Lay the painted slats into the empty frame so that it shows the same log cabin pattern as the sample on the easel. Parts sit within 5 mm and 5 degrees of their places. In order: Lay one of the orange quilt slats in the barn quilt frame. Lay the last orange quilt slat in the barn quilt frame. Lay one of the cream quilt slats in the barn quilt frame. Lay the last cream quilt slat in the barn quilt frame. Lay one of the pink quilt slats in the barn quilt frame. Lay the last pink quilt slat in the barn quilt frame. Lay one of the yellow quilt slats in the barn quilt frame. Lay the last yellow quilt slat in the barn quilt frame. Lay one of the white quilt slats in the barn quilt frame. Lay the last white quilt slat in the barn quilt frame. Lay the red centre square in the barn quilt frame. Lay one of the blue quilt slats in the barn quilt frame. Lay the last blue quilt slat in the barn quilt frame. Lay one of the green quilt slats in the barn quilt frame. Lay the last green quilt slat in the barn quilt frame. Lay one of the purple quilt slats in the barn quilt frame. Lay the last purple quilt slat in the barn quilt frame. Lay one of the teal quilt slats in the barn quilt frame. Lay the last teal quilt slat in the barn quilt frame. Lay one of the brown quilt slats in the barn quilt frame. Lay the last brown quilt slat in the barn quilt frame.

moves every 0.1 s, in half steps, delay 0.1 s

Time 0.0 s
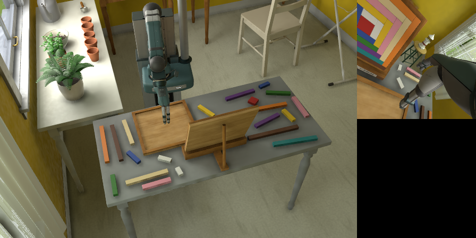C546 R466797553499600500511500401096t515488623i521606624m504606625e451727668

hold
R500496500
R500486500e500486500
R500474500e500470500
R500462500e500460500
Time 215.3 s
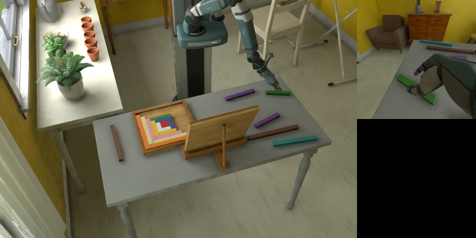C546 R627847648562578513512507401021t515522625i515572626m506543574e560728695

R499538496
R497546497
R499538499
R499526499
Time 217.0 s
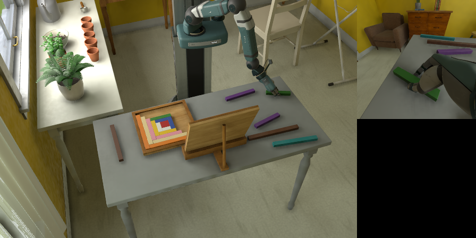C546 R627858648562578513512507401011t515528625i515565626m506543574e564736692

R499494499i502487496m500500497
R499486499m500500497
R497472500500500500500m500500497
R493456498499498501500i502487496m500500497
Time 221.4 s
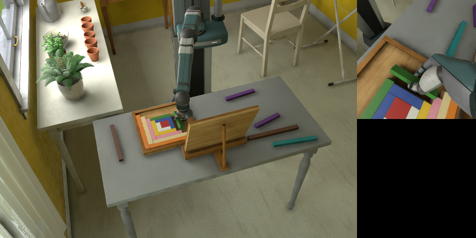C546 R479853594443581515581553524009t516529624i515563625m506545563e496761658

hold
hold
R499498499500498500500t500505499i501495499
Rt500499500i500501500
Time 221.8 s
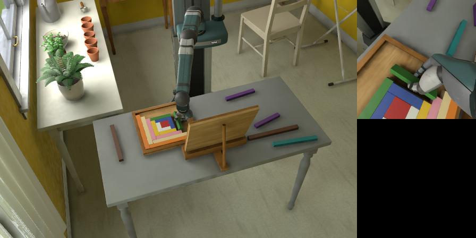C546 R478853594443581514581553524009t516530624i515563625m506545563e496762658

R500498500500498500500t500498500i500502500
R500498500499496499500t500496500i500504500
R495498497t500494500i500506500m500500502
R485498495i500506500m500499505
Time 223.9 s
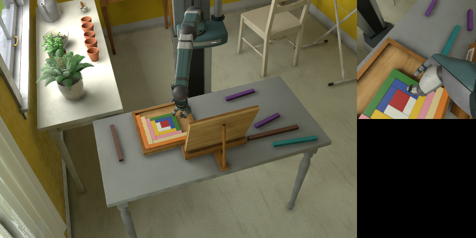C546 R478842592443581512581554522020t515523624i515571625m507544574e496757659

R613474498482526510500
R625486499478530509500
R628492499478532506500
R628496499477532502500
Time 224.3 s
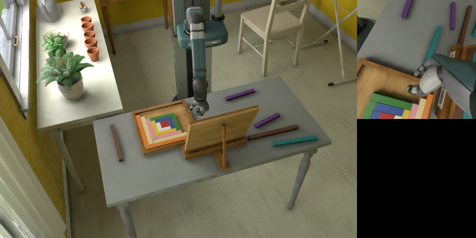C546 R504837592440579513579561497020t515523624i515571625m507544574e508743663

R628498499477532499500
R628498499478532496500
R628500499478534493500
R628502499479534489500
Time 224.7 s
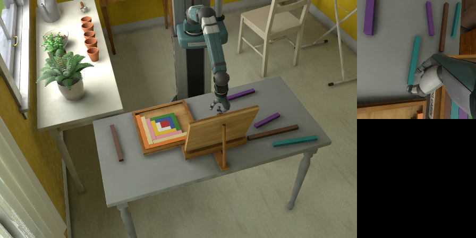C546 R536837592446583515575555464020t515523624i515571625m507544574e524736668

R629504500480534486500
R628508499481534482500
R626512500483534481500
R628516499484534476500
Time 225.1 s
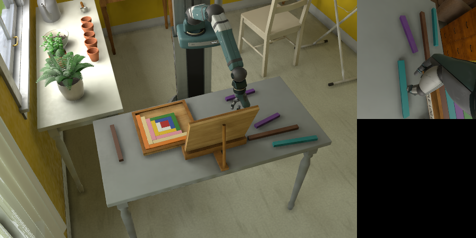C546 R561838592459590515569542441020t515523624i515571625m507544574e532735671

R626520500486536475500
R626524500487534471500
R620528500487532471500
R599526500491526475500
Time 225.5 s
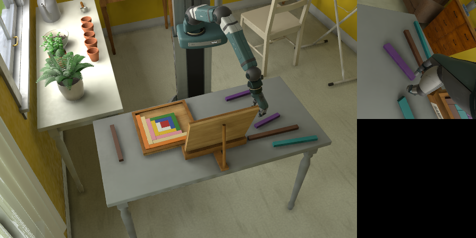C546 R592843592484598514555521419020t515523624i515571625m507544574e545741673

R572522503495520480500
R540524502
R513528499
R503538500499500499500
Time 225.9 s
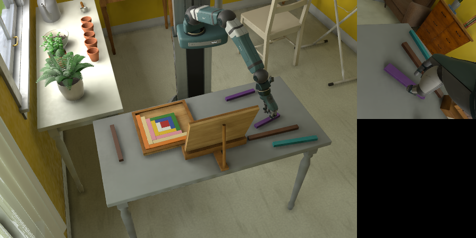C546 R602849592493599513550515414020t515523624i515571625m507544574e549747673

R500540500
R499538501
R499528499
R500516500
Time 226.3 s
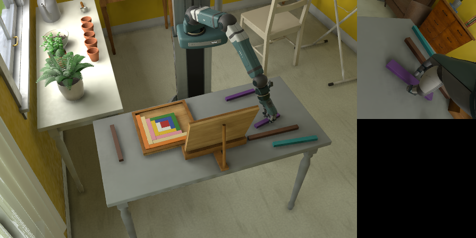C546 R602856592494599513550514414020t515523624i515571625m507544574e549751671

hold
hold
hold
Rt500505500i500497500
hold
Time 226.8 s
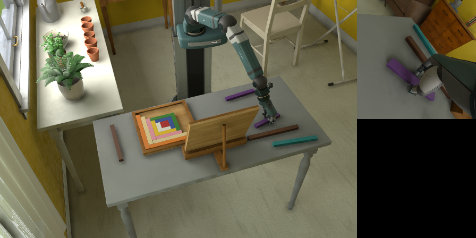C546 R602858592494599513550514414020t515523624i515571625m507544574e550752671

Rt500505500
Rt500504500i500497500
Rt500504500i500497500
Rt500504500i500497500
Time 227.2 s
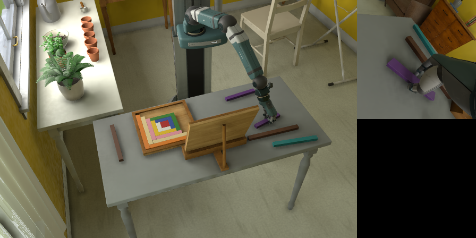C546 R602857592494599513550514414012t515529624i516568625m507544574e550752671

Rt500504500i500497500
Rt500500499i500501500
Rt500505498i500496499m500500499
Rt501510497i501491498m500500497
Rt501512497i502488497
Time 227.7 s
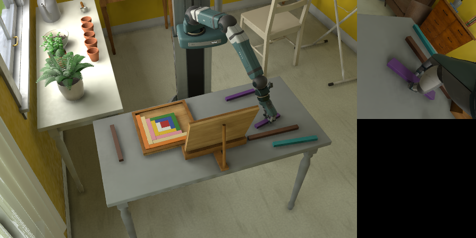C546 R602857592494599513550514414010t515530624i515567625m507544574e550752671

R500494500m500500497
R500486500t501511497i502488497m500500497
R497472500500502500500i501488497m500500497
R493460501501504499500m500500497
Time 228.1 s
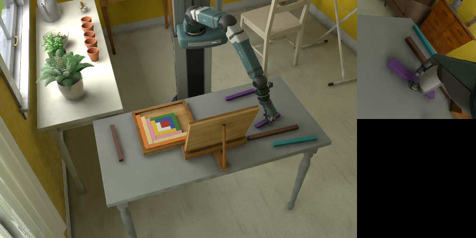C546 R602855592494599513549514414008t515532624i516566625m507544570e549750672

R476448503506512497500
R452440503510524496500m500500497
R419446505517542492500
R389458511523558490500
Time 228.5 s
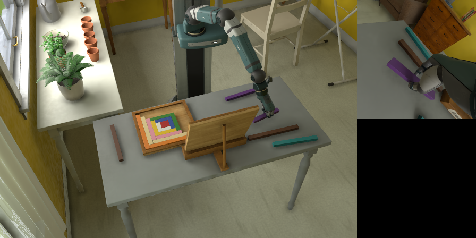C546 R595844593499598519537518409008t515532624i516566625m507544566e543738674

R372472513525566489500m500500497
R366482515525572489500
R363490515526574490500
R362494516526576490500
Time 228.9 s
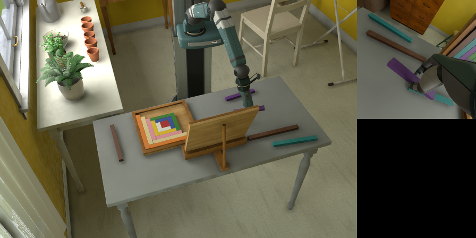C546 R568838597522593531491533406008t515532624i516566625m507544563e530727675

R360496518523578490500
R360496518522578491500
R362498519523578493500
R361500522522580494500
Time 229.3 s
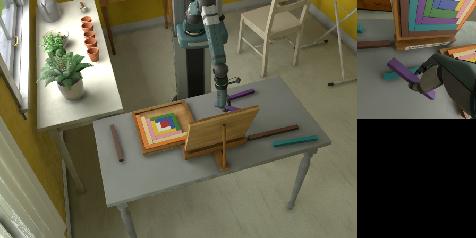C546 R540837600546585526445550433008t515532624i516566625m507544563e516722676

R363502523519580494500
R364502522519580494500
R366504523520582495500
R368504524520582495500
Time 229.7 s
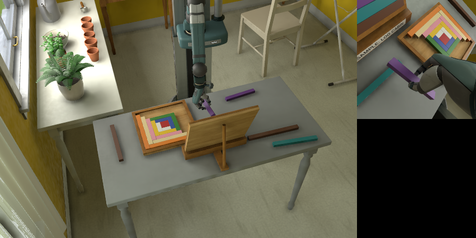C546 R511837604559580505421559484008t515532624i516566625m507544563e503720677

R371504524520580498500
R373506522520580498500
R375510523518580500500
R377510521520580501500
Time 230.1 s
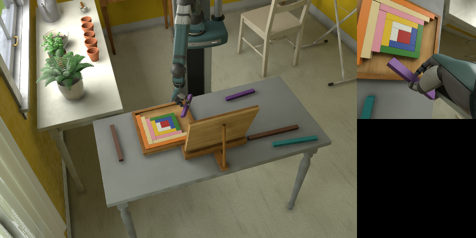C546 R482838609556581480430558541008t515532624i516566625m507544563e490723677

R377510521521578503500
R383510519521574503500
R406510514518562502500
R433508509513546502500
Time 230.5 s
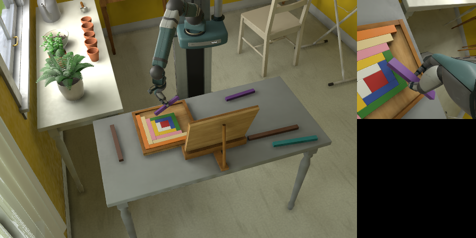C546 R458839612541585466460550577008t515532624i516566625m507544563e480728676

R467504502507524502500
R492502500
hold
hold
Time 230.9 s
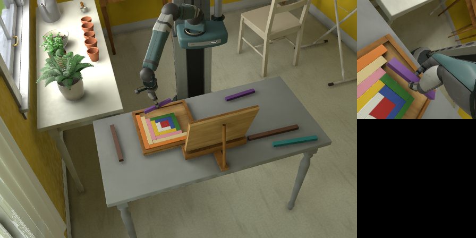C546 R448841614532588464477544587008t515532624i516566625m507544563e475733675

hold
hold
R503512497
R504524496499500501500
R503536495t501510498m500501500
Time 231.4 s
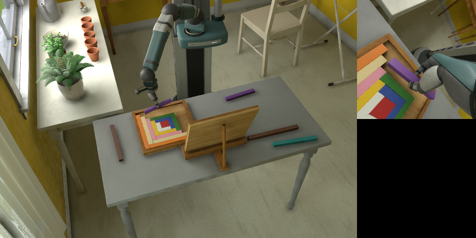C546 R449843613532588464477544587008t515532624i516566625m507544563e475735675

R503542495
R503540492
R502532490
R500520494
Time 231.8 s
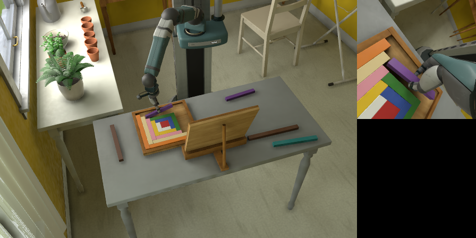C546 R449851612531588464477544587009t515531624i516565625m507545563e474740671

R497508497
hold
R497500500500502500500
hold
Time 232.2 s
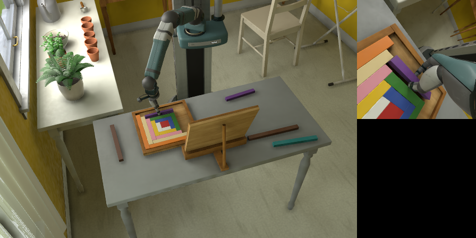C546 R449853611531588464477544587009t515531625i516565625m507545563e474742671

hold
R500498500500498500500t501508498i501492498
Rt500503499i500497499
R500498500500498500500t500499500i500501500
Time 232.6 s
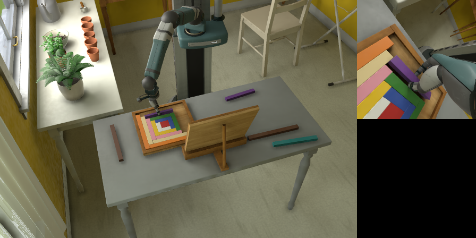C546 R449853611531588464477544587009t515531625i516565625m507545563e474741671

Rt500497500i500503500
R502498496t500495500i500505500
R502498490t500491500i500506500m500499505
R504500486t500494500i500503500m500498507
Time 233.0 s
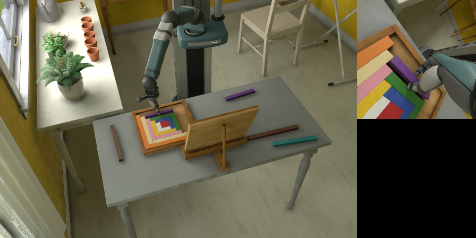C546 R449853610532588464476544586013t515528625i516568625m507545563e474742671

R504502486m500499508
R503502489m500500506
R502502493m500500504
R500502494i499499501m499500503
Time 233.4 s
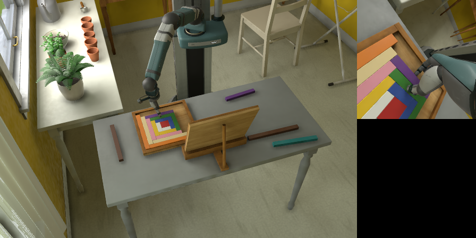C546 R450852608531588464476544587020t515523625i515571625m507543571e474743670

hold
hold
hold
R500502503
